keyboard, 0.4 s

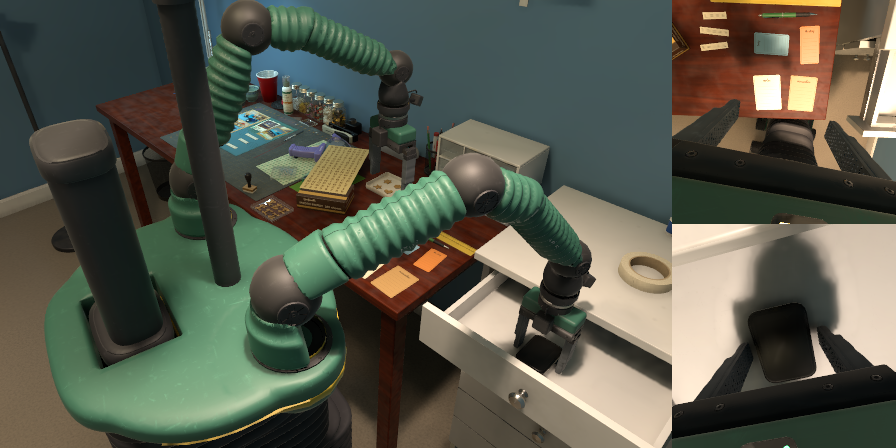R 407 864 725, 0 100 0, 68 0 -73, 84. L 111 620 1040, 0 100 0, 52 0 -85, 110. Base. Camera 887, -1 58 81, 100 2 0

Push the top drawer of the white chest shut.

R> a1 r51 s2 l1
